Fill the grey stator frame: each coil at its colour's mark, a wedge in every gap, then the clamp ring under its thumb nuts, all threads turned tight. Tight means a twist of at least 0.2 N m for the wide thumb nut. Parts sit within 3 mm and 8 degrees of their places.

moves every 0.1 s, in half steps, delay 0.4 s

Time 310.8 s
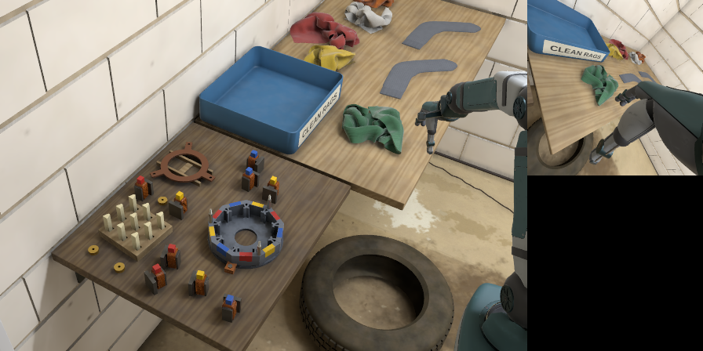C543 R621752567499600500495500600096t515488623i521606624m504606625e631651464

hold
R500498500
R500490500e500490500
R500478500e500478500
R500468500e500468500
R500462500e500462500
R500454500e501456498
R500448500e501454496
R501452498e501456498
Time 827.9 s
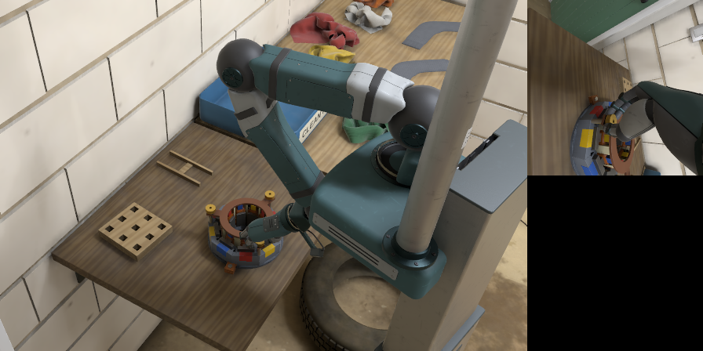C543 R512777489494591541401498490016t515532624i523561625m506565625e498654492

R500498506487516500500
R500498506489516501500
R501498504489516501500
R500498506487518500500
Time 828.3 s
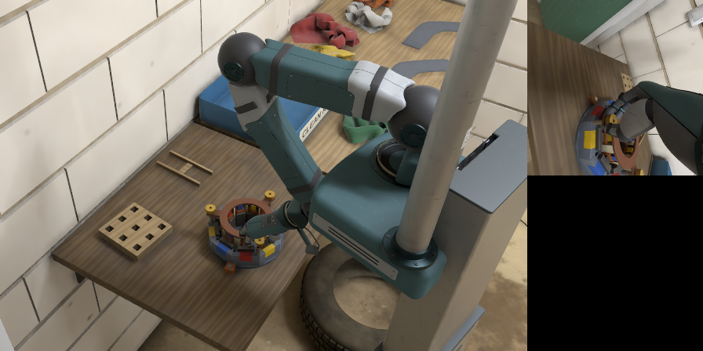C543 R512777489498594533400498500016t514532624i524561625m505565625e499651493

R500498506487518502500
R500498506489518503500
R500498506489518503500
R502498507489518503500t509531486m501483492
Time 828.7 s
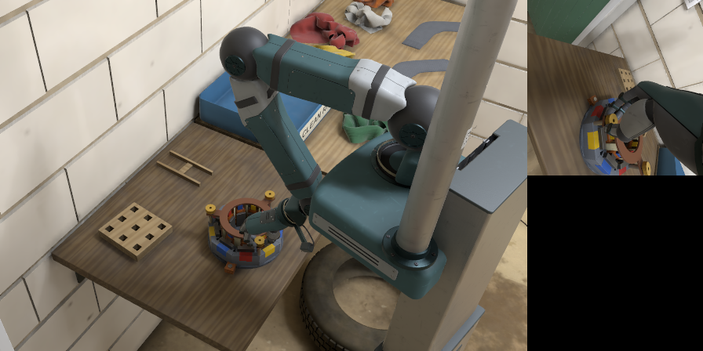C543 R512777489501597525401498511016t512532624i524561625m505564625e499649495

R502498507489518503500
R502498507489520503500
R502498507488520505500
R502498507488520505500t511532486
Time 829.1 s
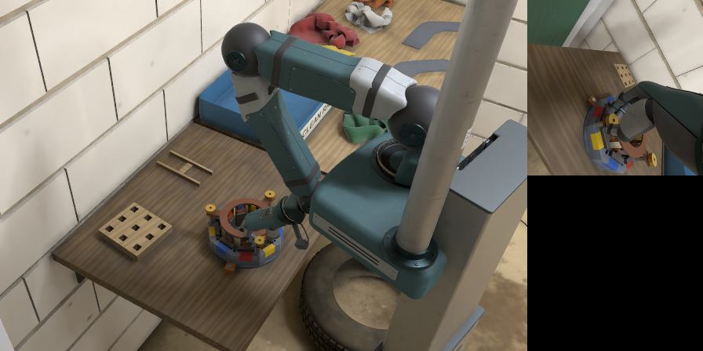C543 R512777489502599516403498523016t511532624i524561625m505565625e500648496

R502498507488520505500
R502500507490518505500t513532485
R504500507493514504500
R504500507495510503500
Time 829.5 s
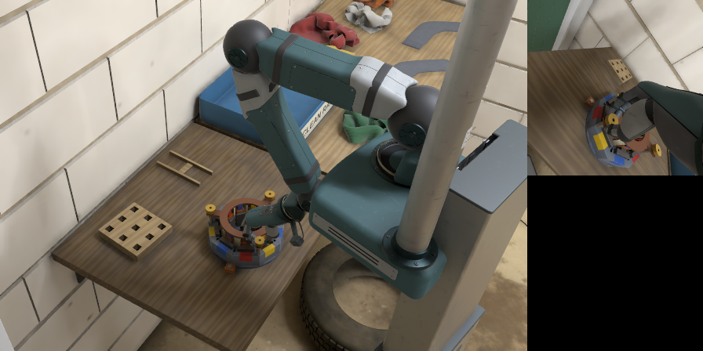C543 R512777489501600508406498535016t510532623i524561625m507565625e501647498

Rt508531486m498481492
R504500507498504499500
hold
hold
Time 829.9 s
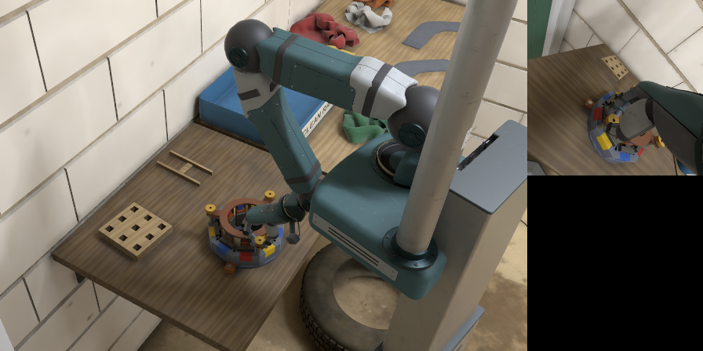C543 R512777489498600501411498545015t515533624i524560624m507566625e501647499

R501500502500500500500
hold
hold
hold
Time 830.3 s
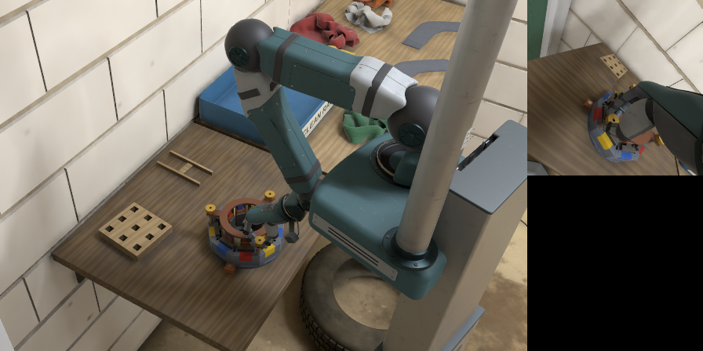C543 R511777489498600500412498547015t515533624i524560624m507566625e502647499

hold
R500500500500500500500
hold
R501500502
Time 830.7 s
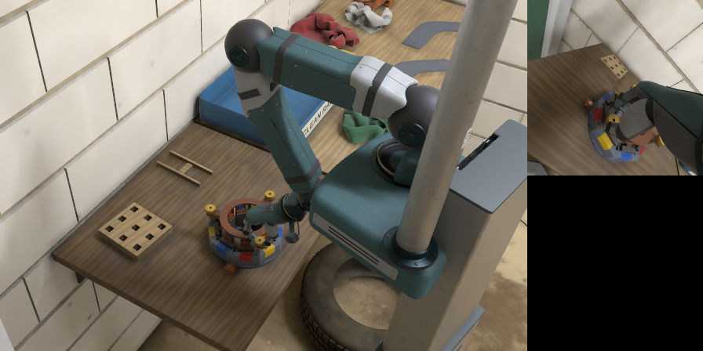C543 R511777489498600500411498546015t516533624i524560624m506566625e501647498

Rt496524488m499484493
Rt493511494i499490496m499484493
Ri499490497
Rt496509494i498491497m500485494
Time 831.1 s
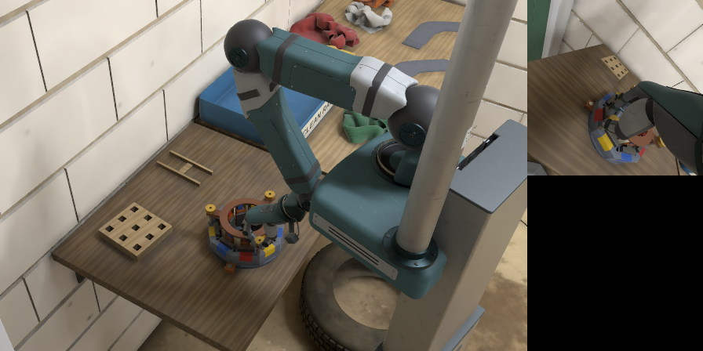C543 R511777489498600500411498546007t524539622i523558624m506565625e501647498

Rt495502497i498495498m500489495
Rt493486503i500505501m501499499
Rt491473506i502514503m501507501
Rt490470507i502515503m501509501
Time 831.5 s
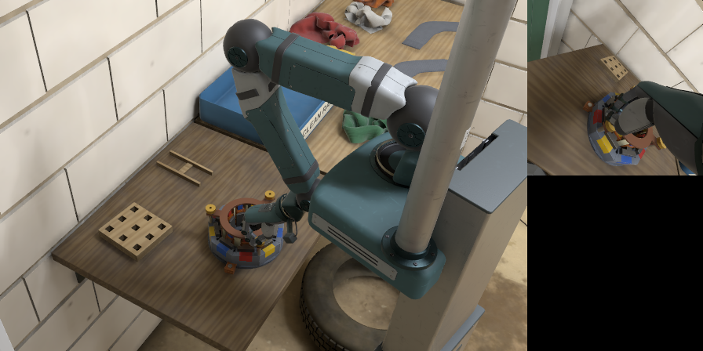C543 R510777489498600501411498546000t526551617i523556623m505561624e501647498

Rt488468508i501510502m501509501
Rt487469507i500503500m500504500
Rt492489502m500501500
Rt498502501i500499499m500499500
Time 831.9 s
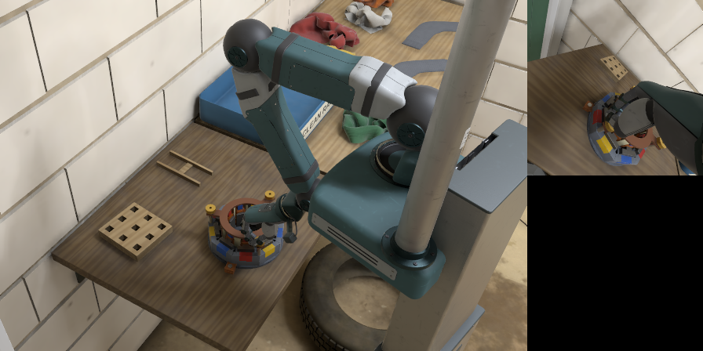C543 R510777489498600500411498546000t527548615i523562625m506563624e501647498

R501498502500502500500t501507500
R504498507500504500500t502506500
R504500507t501504500
Rt501502500i500499500
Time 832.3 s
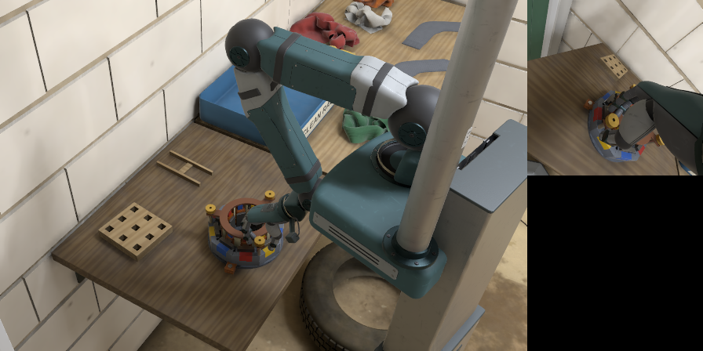C543 R512777489498600500411498546040t514516624i523571627m506570625e501647498

R501500498505492497500t500502500
R499500498512480495500
R499500496524462490500
R498500491535446490500
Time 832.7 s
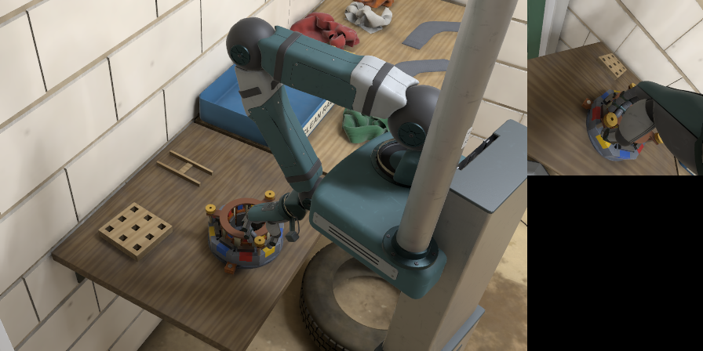C543 R512777490498600500412498548032t515522624i524570626m506569625e502647500

R501500490542440492500
R503502490543442494500
R502504492536456498500
R502502494525472501500t500502500i500495499m500497500
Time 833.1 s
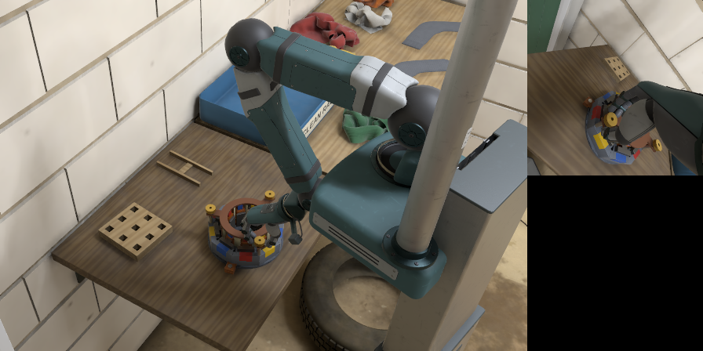C543 R512777490501600509406498534030t515524624i523569626m506569625e501647498

R501500496513484500500t500503500i500493499m500495500
R501500498504494499500m500495500
R500500500502498501500t500503501i500495500m500500499
Rt500503501i500501500m500501500
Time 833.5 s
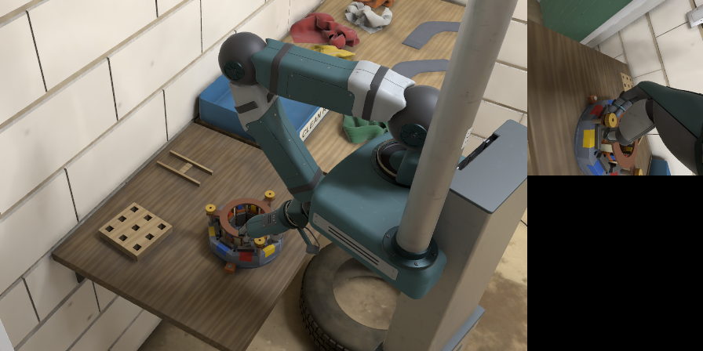C543 R512777489496593538400498495030t515524624i523569626m506569625e499653493

Rt500503500
R502500499500500500500t500505500
R502500501502498501500t500506500
R500500500t500501500
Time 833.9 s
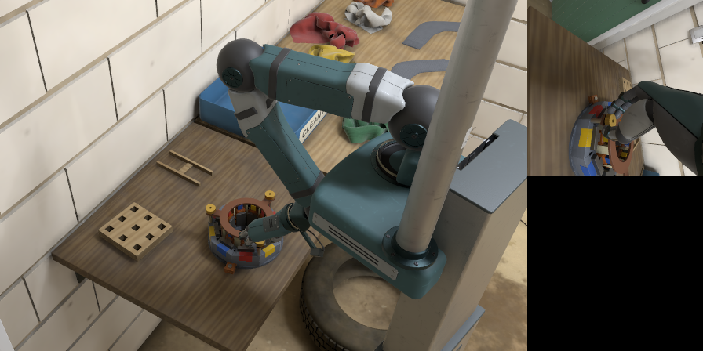C543 R512777489493590543401498488023t515527624i524564625m506566625e498654492

R500500500500500500500t501510497i499494499m500494498
R499500502496504499500t502522491i498488496m499487495
R499500502492508500500t504533484i498483494m499482492
R498500501490510499500t504532485
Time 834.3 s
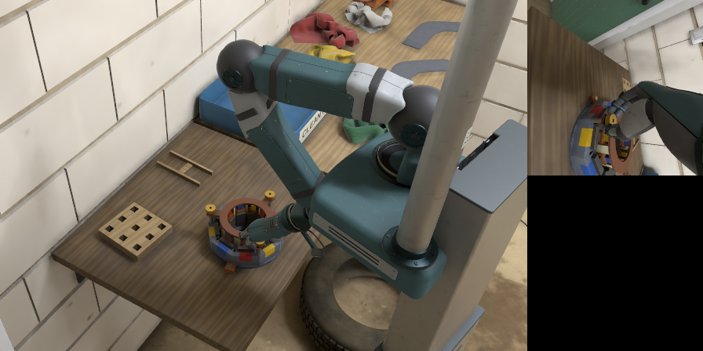C543 R512777489493590544401498487021t515531625i524566625m507568626e498655492

R497498503490512499500i498484495
R498498506487514500500i497486495m499483493
R498498506487516500500
R498498506487516500500
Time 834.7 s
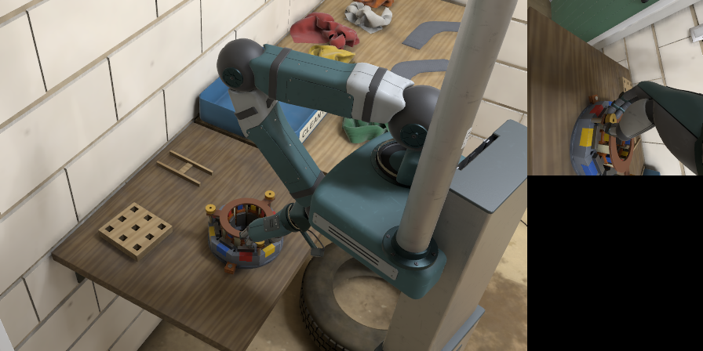C543 R512777489494591542401498489017t515533624i524563625m506566625e498654493

R498498506487516500500
R498498506487516500500
R500498508489516501500
R500498508489516501500
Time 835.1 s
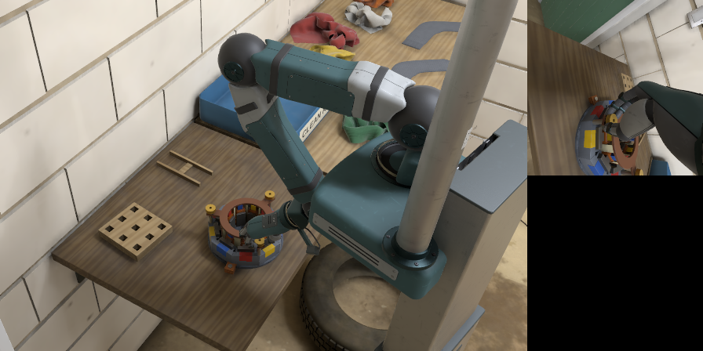C543 R512777489498594534400498499016t514533624i524562625m506566625e499651493

R500498506489518503500
R500498506487518502500
R500498508487518502500t509532485
R500498508489518503500
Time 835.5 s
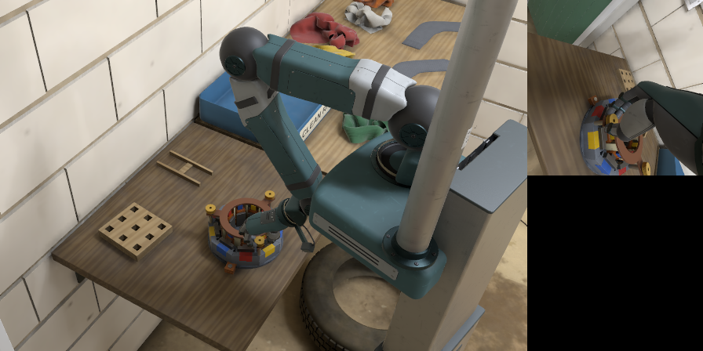C543 R512777489501597526400498510016t512533624i524562625m506566625e499649495

R500498508489518503500
R500498508488520505500
R500498508488520505500
R502498509488520505500
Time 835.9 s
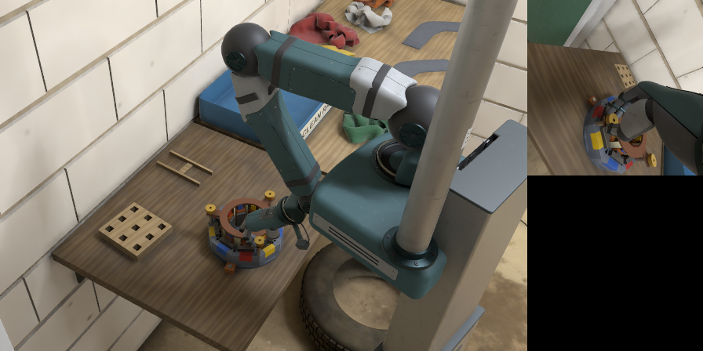C543 R512777489502598517402499522016t511533624i524562625m506566625e500648496

R502498509488520505500t513532485
R502498509490520505500
R502498509493516504500
R502498507493512502500
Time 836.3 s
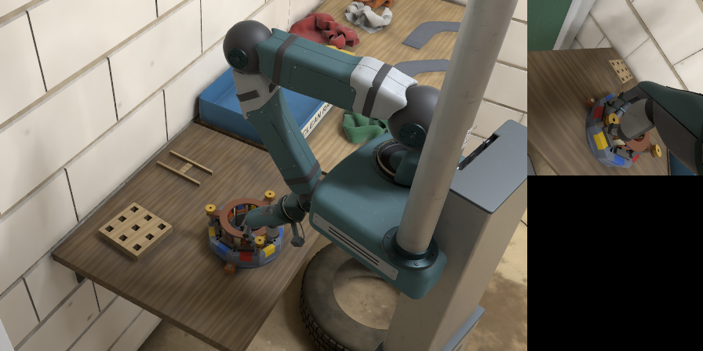C543 R512777489501600509406498534016t510533624i524562624m506566625e501647497

hold
hold
hold
R501500502500500500500
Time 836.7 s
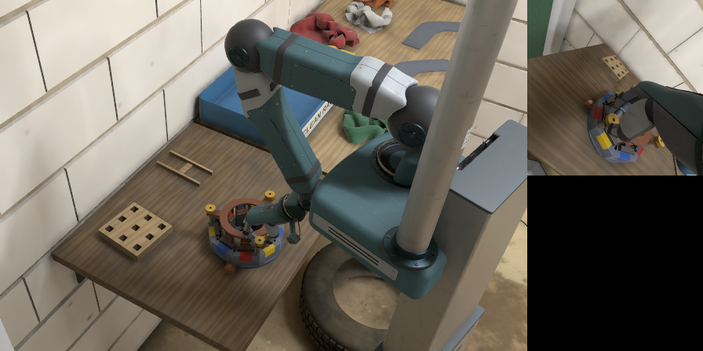C543 R512777489499600502411498545016t514533624i524561624m506566625e501647499

hold
hold
hold
Rt499526487i498488495m500482492
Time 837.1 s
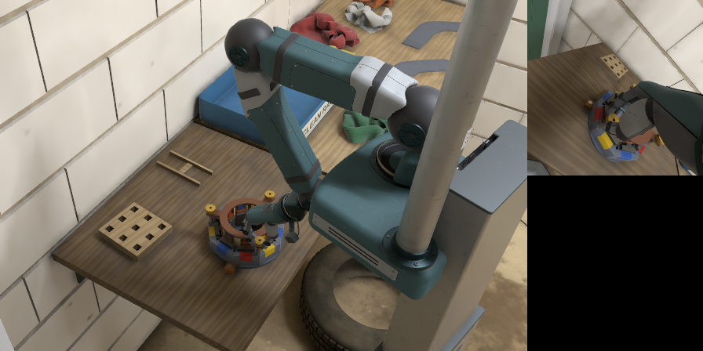C543 R512777489499600500412499547015t516533624i524561624m506566625e502647499

Rt494519491i498488496m500484494
Rt493511495
Rt493511494i498490496m499486494
R510500501t495510493i499490496m499485493
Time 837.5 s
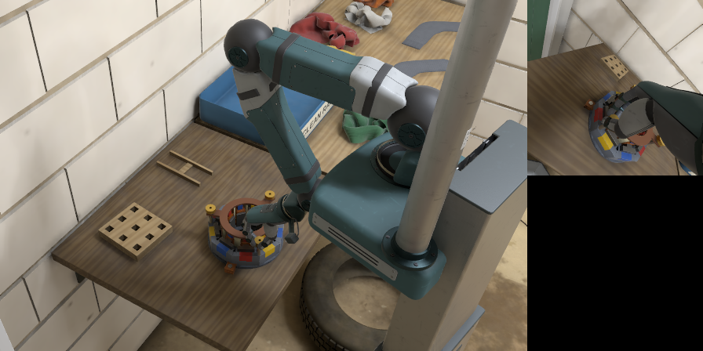C543 R511777489498600500411498546001t526546619i523558624m505564624e501647498

Rt495500498i499496498m500490496
Rt492483504i501506501m500500499
Rt491472506i501514503m501507501
Rt490468508i501513503m500508501
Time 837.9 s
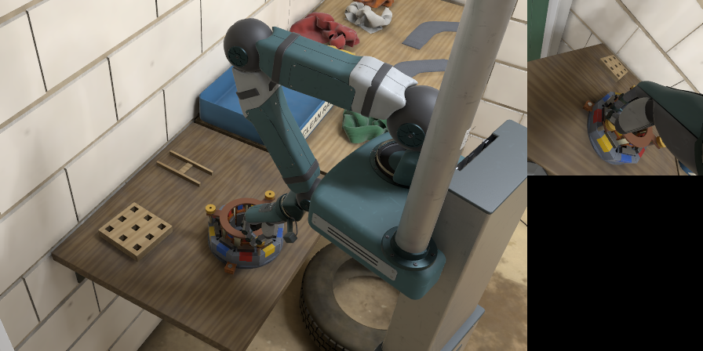C543 R510777489498600500411498546000t527552617i522557624m506562624e501647498

Rt488465508m500508501
Rt486467508i500502500m500503501
Rt491490501
Rt498504500m500499500
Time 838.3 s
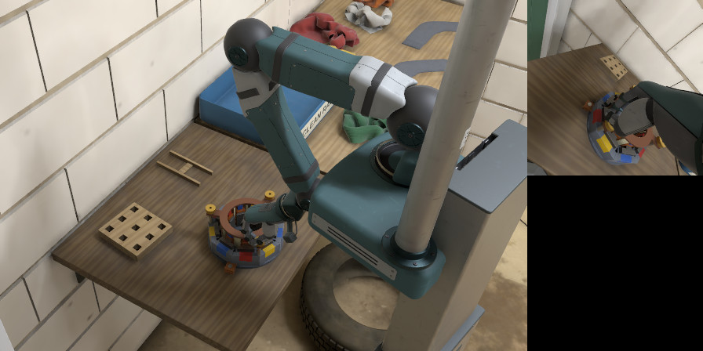C543 R510777489498600500412498547000t528549616i523563625m506564624e501647499

R501498502500502500500t501509500
R503498505t502507500i500499499
R501500504t501504500
hold
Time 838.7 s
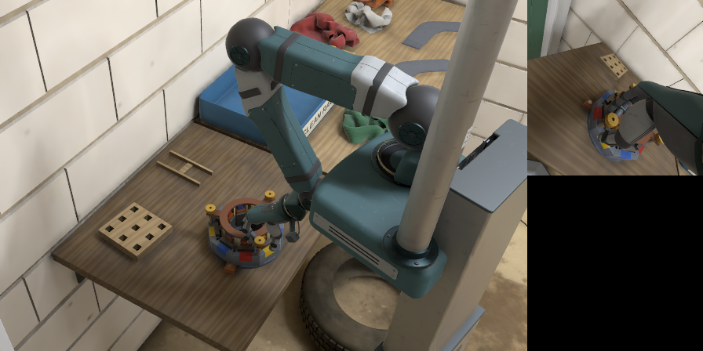C543 R512777489499600500412499547041t514514624i523571626m506570626e502647499

R500500500507490498500
R501500498514478494500i501500500
R500500494526460491500
R498500491536444490500
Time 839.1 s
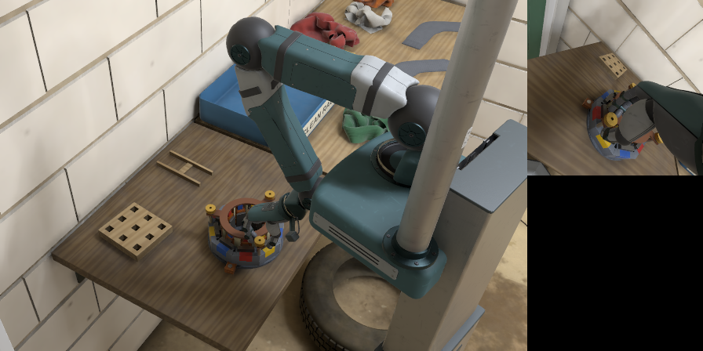C543 R512777490498600500412499548032t515523624i523570626m506570625e502647499

R501502490544440492500
R503502490543444494500
R504502493534458498500
R502502494523474501500t500504500i500495500m500495500
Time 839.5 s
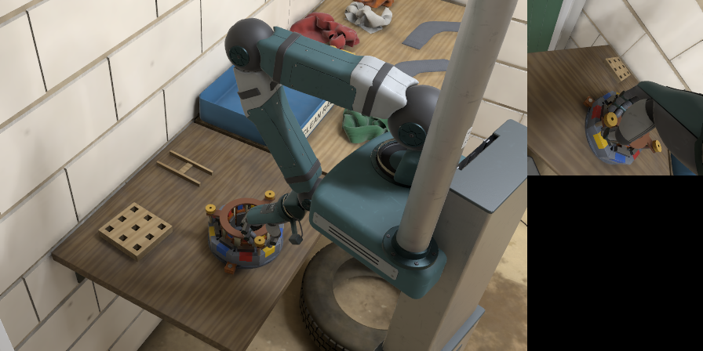C543 R512777490501599510406498533031t515524624i524570625m506570625e501647498

R501502498510488501500
R501500498504496501500i500494500m500495500
R500500500502498501500t500503501i500494500m500500499
Rt500503501i500494500m500501500
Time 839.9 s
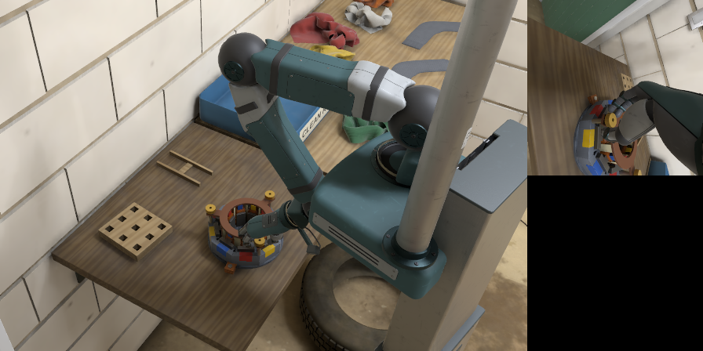C543 R512777489496592538400498494031t515524624i524570625m506570625e498653493

Rt500504500i499500499
R502500501500500500500t500506500i499500499
R502500501502498501500t500508498i499493498m500496499
Rt502519493i498485496m500490496
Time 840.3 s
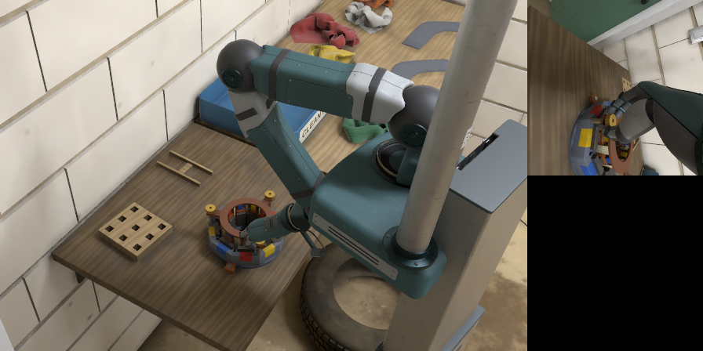C543 R512777489493590543401498487023t515528624i524564626m506566626e498655492

R500500500498502499500t502524491i497482495m499487495
R499500502496504499500t502525490
R499498502492508500500t502523491i497485495
R499498504490512499500t503526489i497484494m500488494
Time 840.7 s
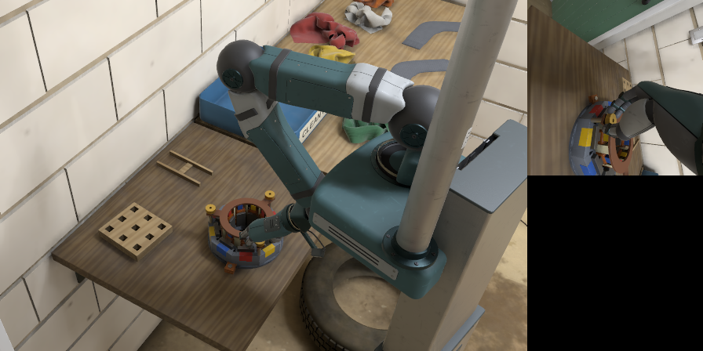C543 R512777489492590544401498487020t515531625i524565626m506567626e498655492

R499498504488514498500t504529488i497483494m500486494
R501498504488514498500t504532485i496482492m500485493
R500498506489514501500i496482493
R500498506489514501500t505532485
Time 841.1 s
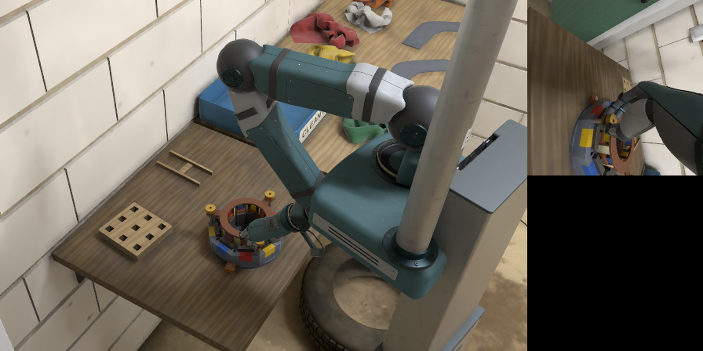C543 R512777489494591541401498490017t515532624i524561626m506565625e498654492

R500498506487516500500
R500498508487516500500
R500498508487516500500
R502498509489518501500t508532485i497483493
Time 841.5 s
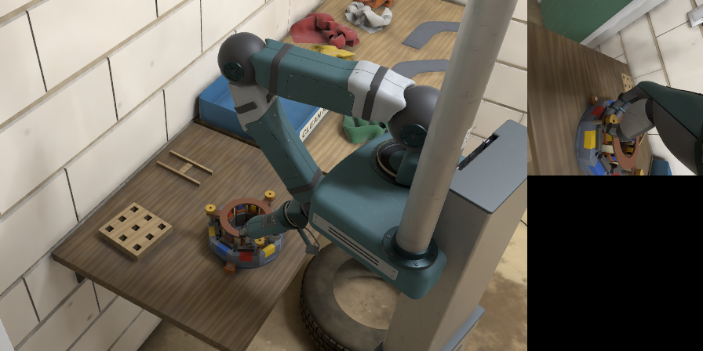C543 R512777489498594534400498499016t513532624i524560625m506565625e499651493

R502498509489518503500
R502498509489518503500
R502498509489518503500
R502498509489518503500t511532485
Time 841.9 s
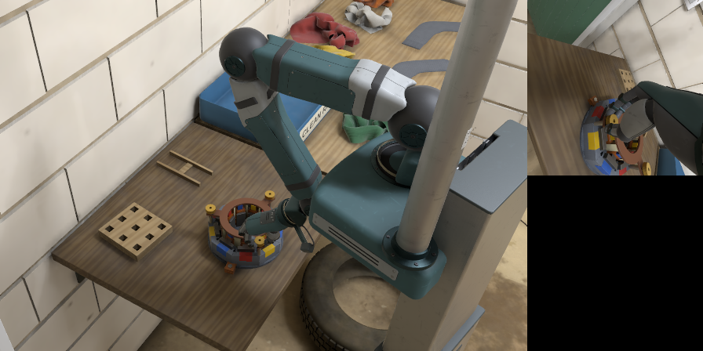C543 R512777488501597525401498510016t511532624i524560625m507566624e499649494

R502498509489520503500
R502498509489520503500
R502498509489520503500
R502498509489520503500
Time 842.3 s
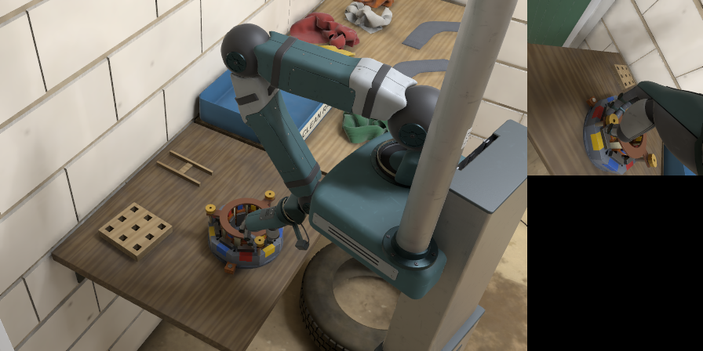C543 R512777489502599517403498522016t511532624i524560625m507566624e500648496

R502498509488520505500t513532485m499484494
R503498509490518505500
R503498509493516504500t515533485
R502498509495512503500
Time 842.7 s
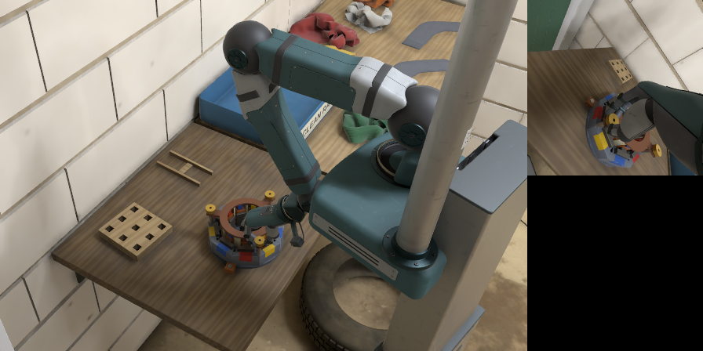C543 R512777489501600508406498535015t510532623i525560625m507566624e501647497

Rt507531486m498483493
Rt498528487m498485494
R508498507t492517491m499487494
Rt492513494i497485494m500487494
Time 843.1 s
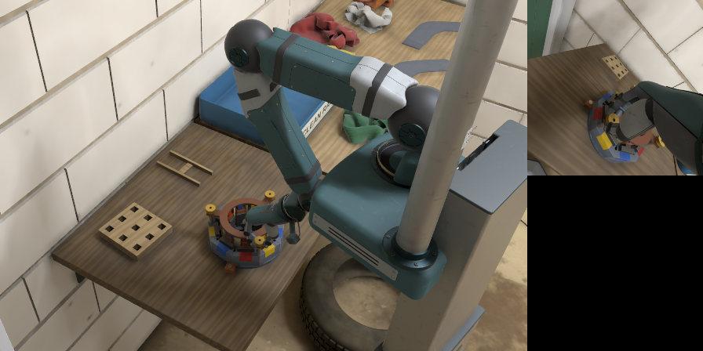C543 R512777489499600501411498545015t516533623i525559625m507566625e502647499

Rt494512494
R513494506t493503499i499492497m499492497
R513490504t492484505i500506500m499503500
R511482503t490471507i501515500m500510501
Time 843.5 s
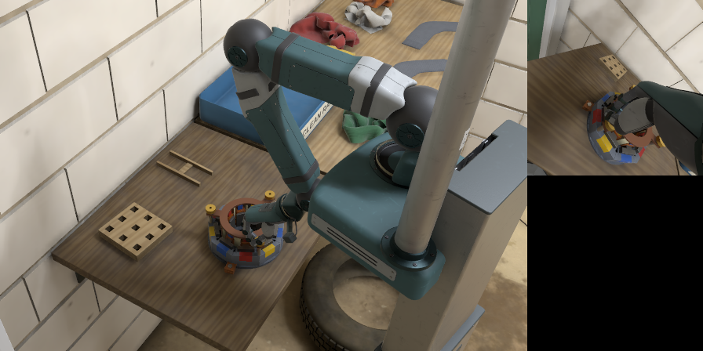C543 R510777489498600500412498547000t528551617i523556624m506561624e502647499

R512476502t489467507i501513500m500511501
R510482501t486466506i500511500
R502490501t490484502
Rt495498500i500502500
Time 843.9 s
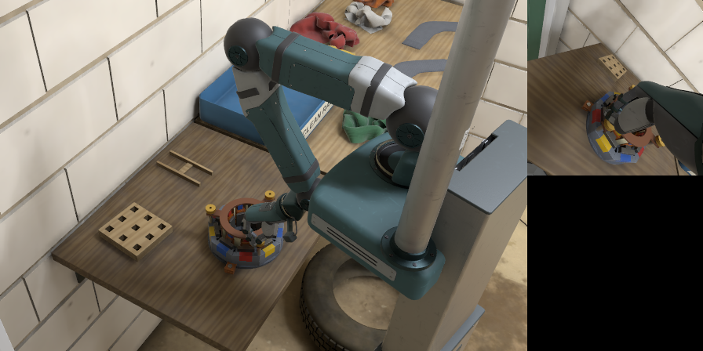C543 R510776490498600500412498548000t529551617i524558625m506562624e502647499

R498498499500500500500t499505500
hold
hold
hold
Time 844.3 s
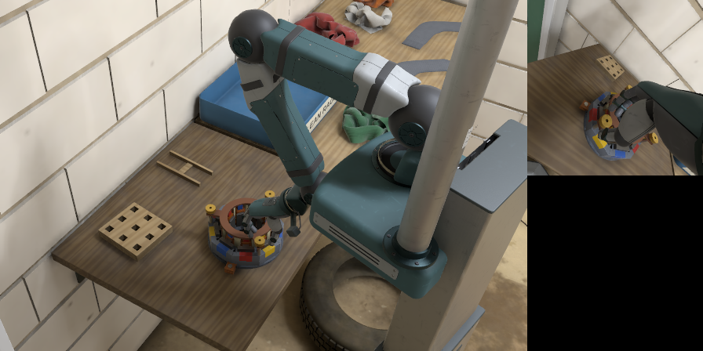C543 R512772490498600500412498548041t516516625i524572625m506573625e503643500

R498502499496498493500
R499506502494498486500
R499510502
R499514502
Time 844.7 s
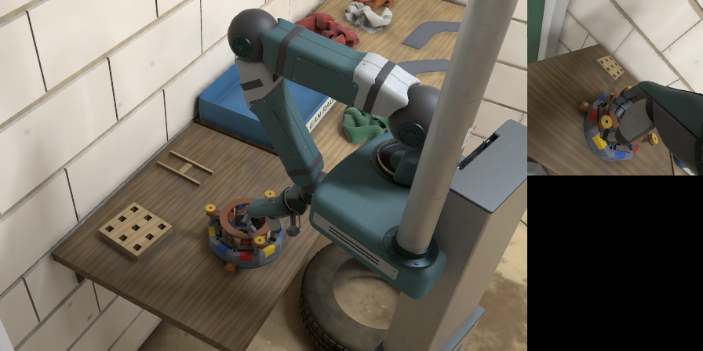C543 R512772490498600500412498548037t515521625i524573625m506573625e503642499

R500514500
R500510500
hold
R500502500
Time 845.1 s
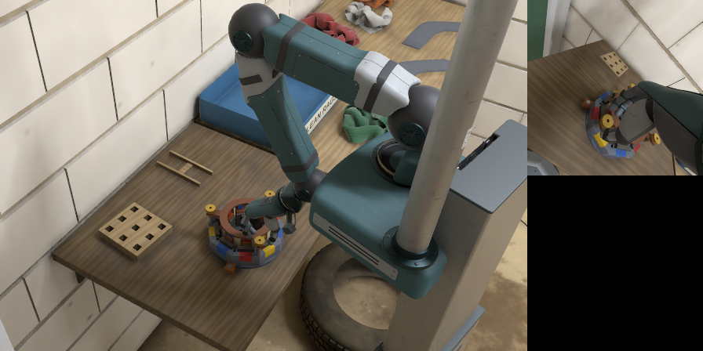C543 R512774490504600497412505547037t515521625i524573625m506573625e503640499

hold
hold
hold
R501500498507488498500t500504499i499500500m500499500
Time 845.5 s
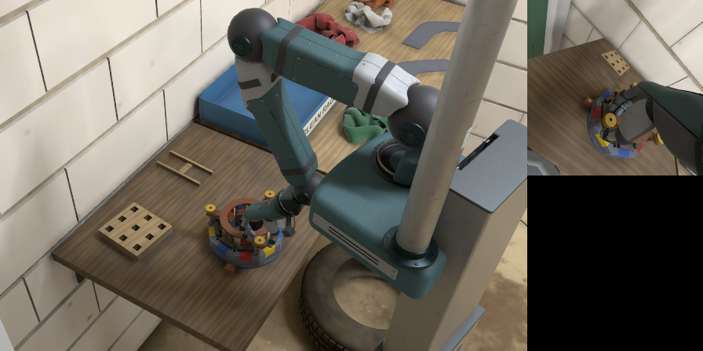C543 R512776490504600497412505547036t515521625i524573625m506573625e503642499

R499500498516474494500t501515497i499495500m500494499
R500502494527456494500t500505499i499499500m500498500
R500504492537442495500t501515496i499492499m500493498
R503504490544440499500t500501500i500499500m500499500
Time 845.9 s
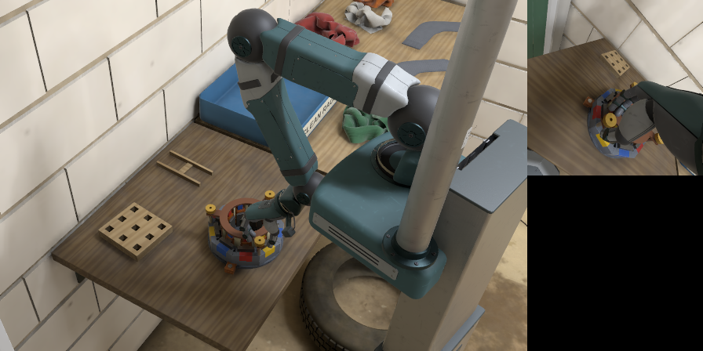C543 R512776490504600498412505546036t515521625i524573625m506573625e503642499

R503504490543446504500t501510498i500495499m500495499
R502504492534462506500t499492502i501502501m500502502
R501504496522476504500t499493502i501498501m500503501
R501504498512488502500
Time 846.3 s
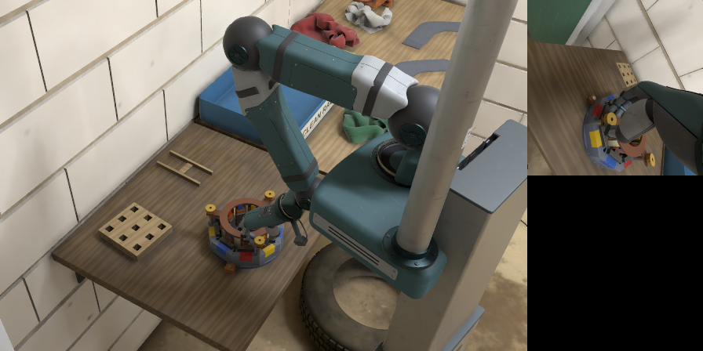C543 R512776490505597522401502514021t516531623i523568625m506567624e501645496

Rt500498500i500495500m500501500
R500500500502498501500i500494500
Rt500507498i499497499m500497499
Rt502520495i498491497m500491497
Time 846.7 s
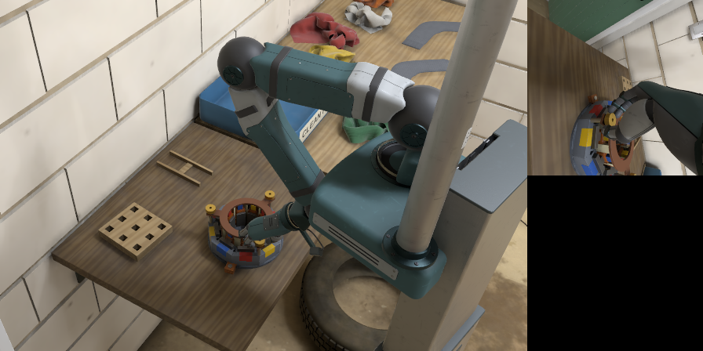C543 R512777489494590542401498489027t515526624i524567625m506569625e498654493

Rt503531489i497486494m500486495
R502500501500498500500t503528489i498485494
Rt502520493i499487496m500492497
R500498500500500500500
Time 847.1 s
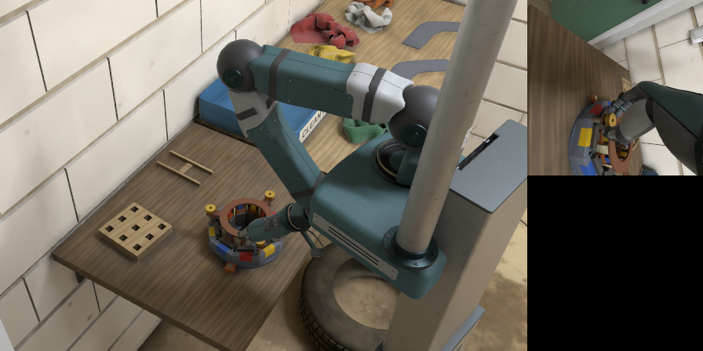C543 R512777489493590543401498487023t515528623i524564626m506568625e498655493

R499498502496504499500
R499500502492508500500t502521493m499491497
R499500502490512499500
R499498502488514498500t502523491i497487495m499490496
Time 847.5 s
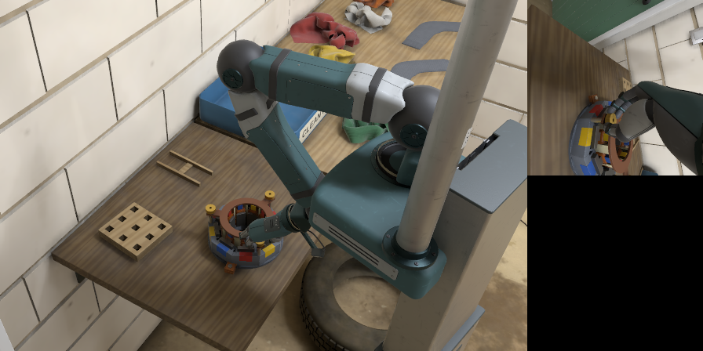C543 R512777489493590544401498487018t516532623i524564625m507566624e498655492

R499498504488514498500t503526490i497485495m500488496
R499500504489514501500
R499498504489514501500
R499498504487516500500t504525490
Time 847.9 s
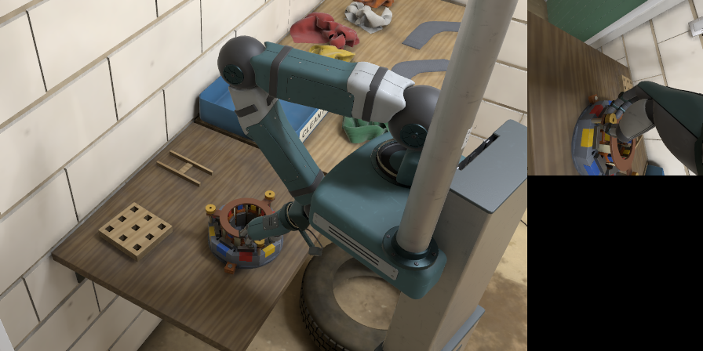C543 R512777489496592539400498493017t515532624i525563625m506566624e498653493

R499500504487516500500t504522492i497488496m499490496
R501500504489516501500t505525490i497486495m499489496
R501498504489516501500t506529488i496485495m499487495
R501498504489516501500t506531486i496483494m499486494
